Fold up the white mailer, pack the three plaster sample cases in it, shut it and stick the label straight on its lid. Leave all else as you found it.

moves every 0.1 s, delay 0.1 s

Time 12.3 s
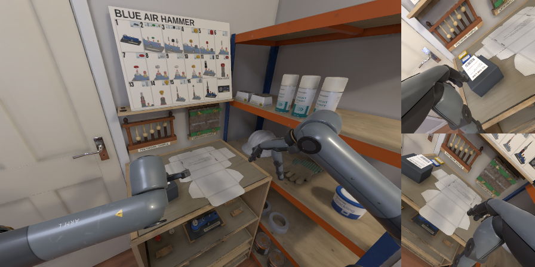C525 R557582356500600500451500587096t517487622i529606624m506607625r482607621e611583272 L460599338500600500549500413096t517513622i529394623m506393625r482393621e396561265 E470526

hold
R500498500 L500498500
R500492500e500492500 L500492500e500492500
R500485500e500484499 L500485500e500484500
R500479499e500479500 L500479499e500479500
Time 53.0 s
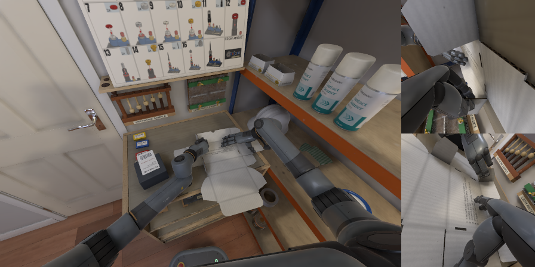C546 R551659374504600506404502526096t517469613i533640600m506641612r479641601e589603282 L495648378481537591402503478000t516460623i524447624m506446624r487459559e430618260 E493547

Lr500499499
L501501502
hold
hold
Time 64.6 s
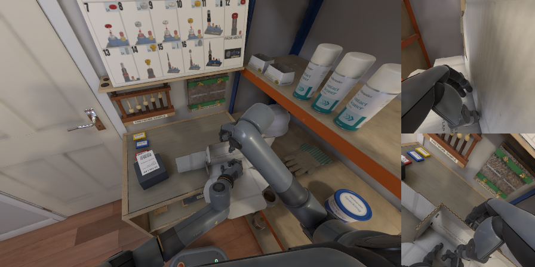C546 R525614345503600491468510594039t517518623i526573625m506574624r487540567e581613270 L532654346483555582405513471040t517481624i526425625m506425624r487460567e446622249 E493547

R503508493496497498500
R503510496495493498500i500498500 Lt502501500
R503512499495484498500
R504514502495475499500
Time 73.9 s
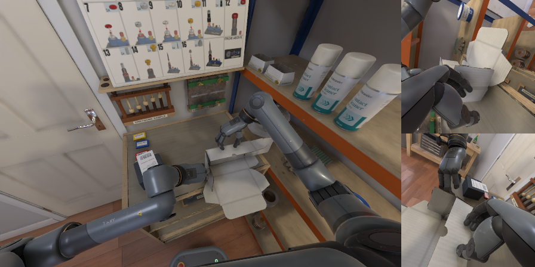C546 R528622351504599489400503493040t517518624i526575624m506575625r487540567e588601286 L494633323495583556401501490040t517482624i526425625m506425624r487460567e394603254 E493547

Rm500508502 L529509509516519499500
L528511511517515498500m500498501
L525513515519505498500m500495502
Rm500509502 L519513518519494498500m500491503
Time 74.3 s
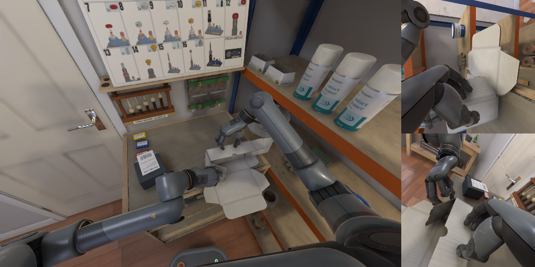C546 R529622351504599489400503493041t516517624i526575624m506575625r487540567e588601286 L507636327512566574401501514036t517482624i526425625m506433622r487460567e398605258 E493547

L510511517516487499500m500489504
Rt501499500 L502509513512485500500m500493502
L498506507507490501500
Rm500507502 Lm500499500
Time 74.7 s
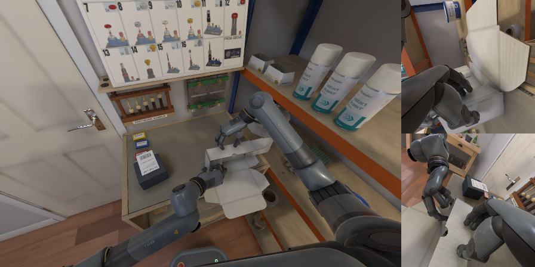C546 R528622351504599489400503493041t516518623i526575624m506576625r487540567e587600287 L510640333498548588400501498042t517481624i526425625m506421626r487460567e414618242 E493547

Lm500501500
Lm500503499
Rt501499500m500507502 Lm500504499
Rm500506502 Lt500497500i500503500m500502499
L497501503501497500500t500495500i500505500
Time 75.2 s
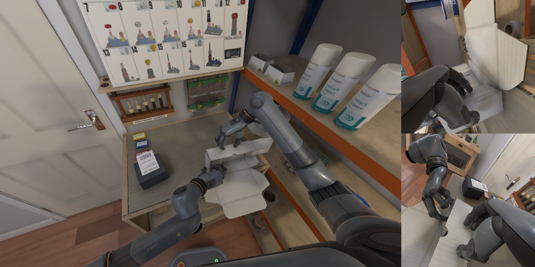C546 R528622351504599489400503493041t516518623i526575624m506576624r487540567e587601286 L509640333497547588400500497043t517482624i526425625m506420626r487460567e416619239 E493547

L495502503502494500500i500505500
L495502502502492500500t500496500i500505500m500501499
L494503503502492501500t500497500i500505500m500501499
Rt501500501m500505503 L494503504502492501500t500497500i500501500m500501499
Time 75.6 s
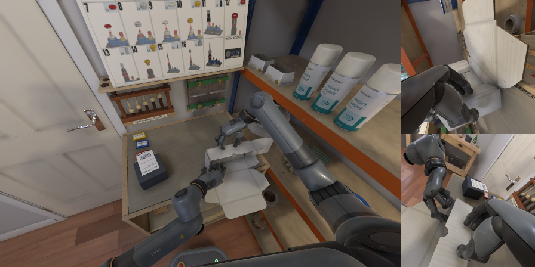C546 R528622351503599489400503493041t517518623i526575624m506576624r487540567e587601286 L508641334491545589401500490037t517477624i526430625m506417625r487460567e421621235 E493547

L493504504502491501500t500497500
L494504504502492501500t500497500
L496504504501495501500t500497500
L498504504501497501500t500497500i500503499
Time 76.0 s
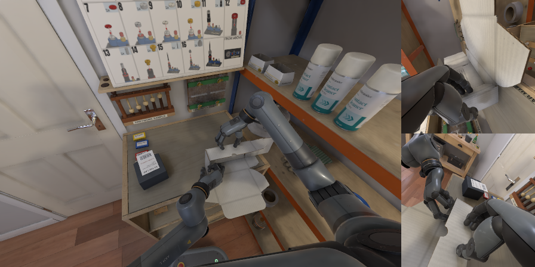C546 R528622351503599489400502493041t517518624i526575624m506576625r487540567e587601287 L506641334480542589402500478035t517473624i526427625m506418624r487460567e428623228 E493547

Rm500504502 L499503505t500497500
Rt501499500 L500503505i500501500
Lt500497500i500499500
Rm500504501 L499502504t500497500
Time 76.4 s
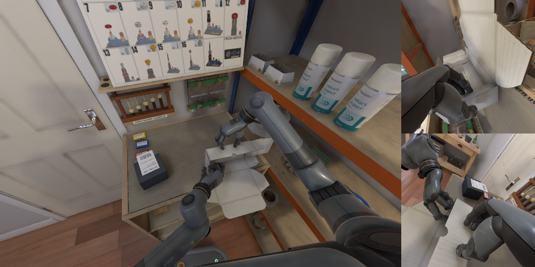C546 R528622351503599489400502493041t517518624i526575624m506576625r487540567e587601287 L507641335478541589403500476030t517470624i526428624m506418624r487460567e430623227 E493547

Lt500497500
R500507501t501500499 L499501503t500497500
Lt500497500i500499500
Lt500497500
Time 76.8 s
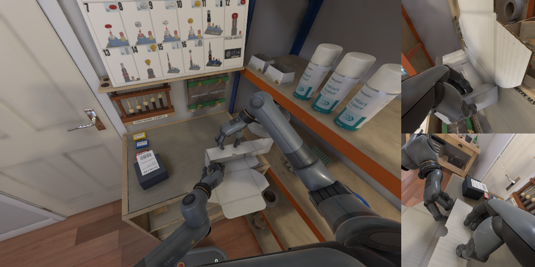C546 R528622351504599489400503493041t517518624i526575624m506576625r487540567e587601286 L507642335478541589403500476028t517467624i526427624m506418624r487460567e431623227 E493547

Rt500501500 Lt500497500
R500507501 Lt500497500i500499500
Lt500497500m500500501
Rm500503502 Lt500497500
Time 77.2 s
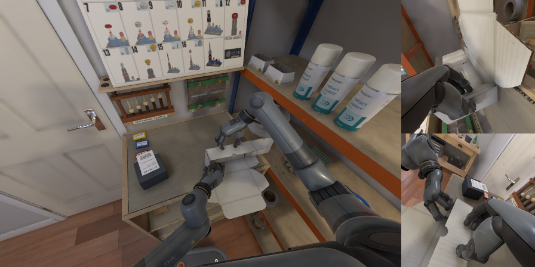C546 R528622351503599489400502493041t518518623i526575624m506576624r487540567e587601286 L507642335478541589403499476025t517462624i526425624m506417625r487460567e431623227 E493547

Rt499501500 Lt500497499i500502500m500502500
Lt500496498i500503500m500504499r500500499
Lt500495498i500504500m500505499r500500498
Ri500500501 Li500503500
Lr500500498
Rt499502501 Lt501495498
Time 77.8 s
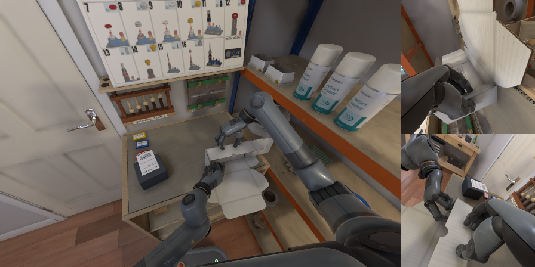C546 R528622351503599489400502493041t517518623i526575625m506576624r487540567e587601286 L506642335478541589403499476023t517462623i526426624m506418624r487460565e431623227 E493547

Rt499501501m500503502 Lt501494498i500504500m500504500r500500498
Ri500501500 Lt501493497i500504499m500504499
Rt500499500 Lt501492497i500505499m500505499
Ri500501499 Lt501491497r500500499
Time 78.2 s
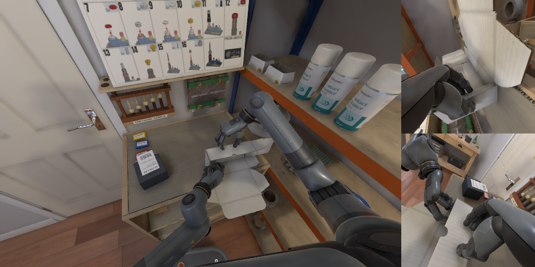C546 R528622351503599489400503493040t517519624i526575625m506575625r487540567e588601286 L506642335478541589403499476021t517461623i526427625m506419625r487459563e431623228 E493547

R500507501 Lt501490497i500505499
Li500506499m500504499r500499498
Rm500503501 Lt501489496m500505499
Lt501488496i500507499r500499498
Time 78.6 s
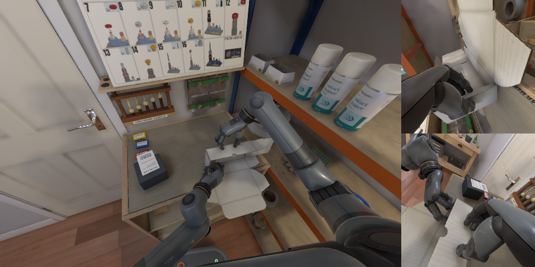C546 R528622351503599489400503493040t517518624i526575624m506575625r487540567e588601286 L506642335478541589403499476020t517460623i526427624m506421624r487459562e431623228 E493547

Rt500500499 Lt501487495m500505499r500499498
Lt502486495i499508499m500505499
R501506501 Lt502485494i499509498m500505499
Rm500504502 Lt502484494m500505499
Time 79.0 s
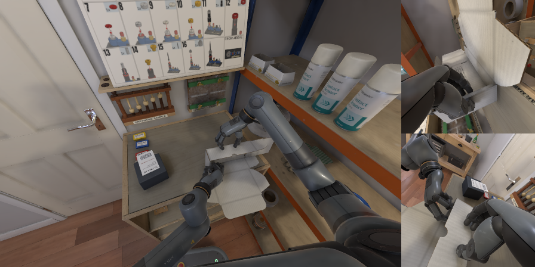C546 R528622351504599489400503493041t517518623i526575624m506575624r487540567e588601286 L506642335478541589403499476017t517459622i526428624m506423624r487458559e431623227 E493547

R501507501i500499501 Lt502483493i499510498m500505499
Lt502482493m500505499
Rt500501501 Lt502481492i499511497m500505499
Lt503481492i499511497m500505499
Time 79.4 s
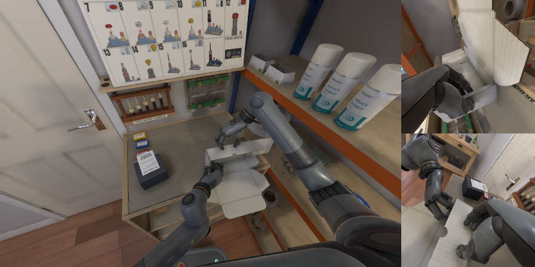C546 R528622351503599489400502493040t517518623i526575625m506574624r487540567e588601286 L506642335478541589403499476013t517458622i526430624m506426623r487458559e431623227 E493547

Lt503480491i499512497m500505499r500500499
Lt503479491i499512497
Rm500505502 Lt503478490m500505499
Li499513497
Lt504477488m500506498r500500499
Lt504476488i499514496
Rt500501499i500498499m500503501 Lt504475487
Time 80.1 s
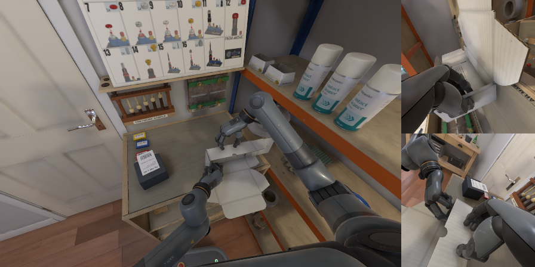C546 R528622351503599488400503493040t517519624i526575625m506574625r487540567e588601287 L506642335477541589403499476011t517457622i526431624m506428623r487458557e431623227 E493547

R501504501t500506500i499494500m500496501 Lt504474487i499515496m500507498
R501499501t500505500m500495500 Lr500499499
R501492502500501500500m500495500 Lt504475487
R500486502501503501500t500504500i499494500m500494500 Lt504479490i499514496m500506498
R499482502503505503500t500504500i499493500m500494500 L495494503495500499500t504478489i499515495m500507498
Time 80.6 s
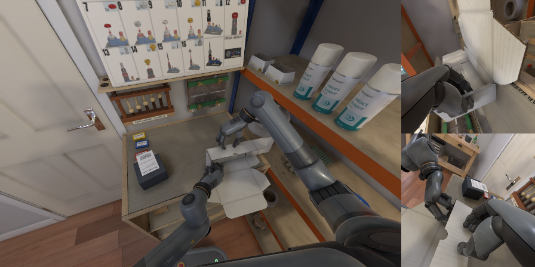C546 R528621351504599488400503493030t517523624i526569625m506570625r487540567e588600286 L506642335478541589403500476010t517455622i526430625m506427623r486457557e430623227 E493547

R498481503505507504500t500504500i499493500m500495500 L490485507488501497500t504476488i499516495m500508498
R498482505505509505500t500504500i499493500m500494500 L485483512481503496500t504475488i499517495m500509498
R498484505505508505500t500504500i499493500m500494500 L481485517475504496500
R499486504505507504500t500505500i499493500m500494500 L479488519472505496500
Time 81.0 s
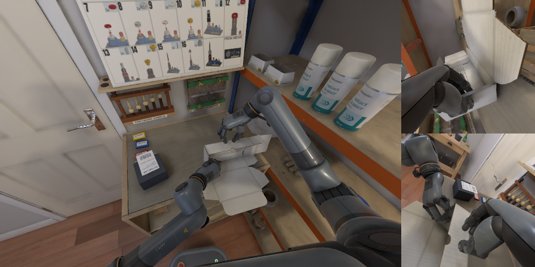C546 R528613352497600494400497504019t517527624i525561625m506563625r487540567e589600285 L503637338481555581402499478010t517455622i526430624m506427624r486457556e423622237 E493547

R499488503504506504500t500505500i499493500m500494500 L478489519471505496500e480482549
R500496501502505504500t500505500i499494499m500494500 L478492519471505496500
R501506499502504506500t500505500m500494500 L479495519471505496500
R503514498502504508500t500505500 L479499520470505497500
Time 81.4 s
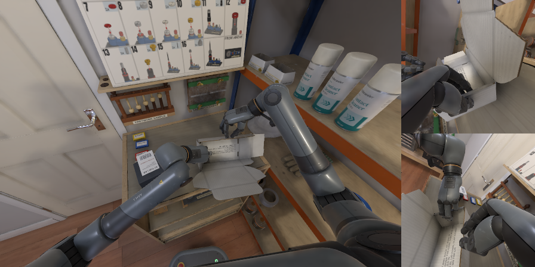C546 R527608354490600501401490513005t517533624i524553625m506556625r487540567e590602282 L493633346490585553401497487009t517455622i526430624m506427624r486457556e414614259 E493547

R504518497502504509500t500506500 L479504520470506498500
R504521496503505511500t500506500 L479507520471506498500
R503523496503505512500t500502499i500499500m500499499 L480507520471506499500
R503522496502505511500t501514494i499493497m500493496r500500498 L479509518473507500500
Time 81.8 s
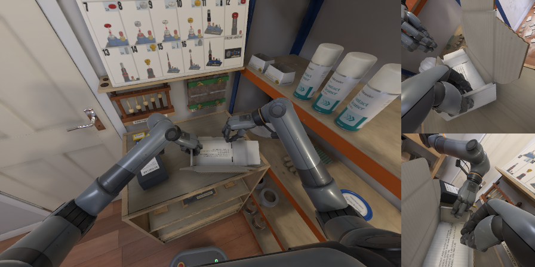C546 R528615352477597506405476519000t517539624i524552625m506552625r487540567e589608271 L484635353496599512400497497009t516455622i526430624m506427624r486457556e414603277 E493547

R504521496502506511500t503522490i499488495m500489494r500500497 L477512515476508500500
R503521496503506511500t504529485i499484492m500487492r500500497 L476515512479508501500
R503521496503505511500t503521491i499489495m500492495r500500497 L477515509484507502500
R503519496502504510500t502511495i499493497m500497498r500500497 L481515505488506502500
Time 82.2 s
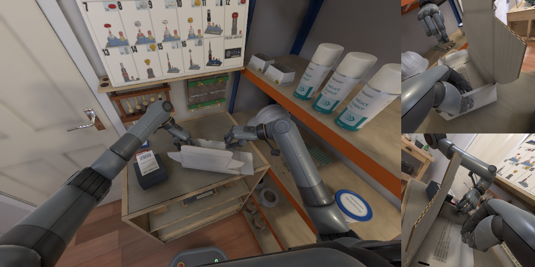C546 R529624351461591512412459525000t516543622i524551624m506548623r487540564e586614259 L474640359495597475401498511009t516455622i526430624m506427624r486457556e424590294 E493547

R503516496502504508500t501503499i500498499m500501501r500500497 L487513502493504501500
R502512497502503506500t500499500i500499500m500502501r500500497 L492509501497503501500
Ri500499500m500502501r500500497 L495505500t505478489m500509497
Rr500501499
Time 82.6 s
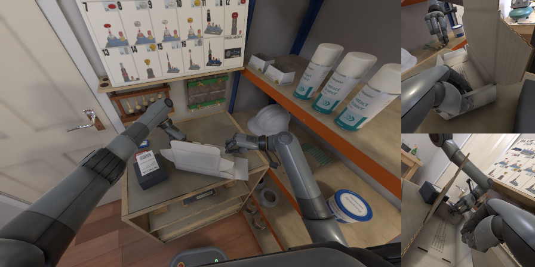C546 R529631350450585517420447528000t517541622i524552625m506549624r487540560e582617251 L469645360492593463402499518010t516455622i526430624m506427624r486457556e434581301 E493547

Lt506476488i499517495m500510497
Rr500501501
Rr500500502
hold
R499500500m500499500
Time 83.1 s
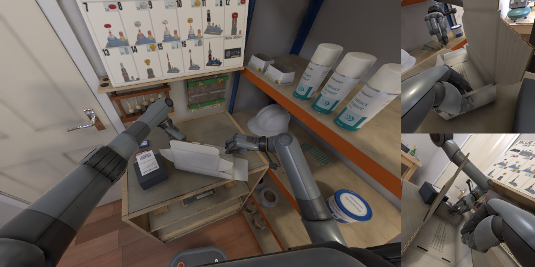C546 R529632350450585518420447528000t516540623i524552625m506550624r487541561e581617251 L468645360492593464402499519010t517455622i526431624m506427624r486457556e434581302 E493547

hold
R499499500
hold
Rt500502499
R499501500 Lt505480490i499515495m500508497
R494510500i500498499 L499504499505500501500t502491497i500506499m500504499
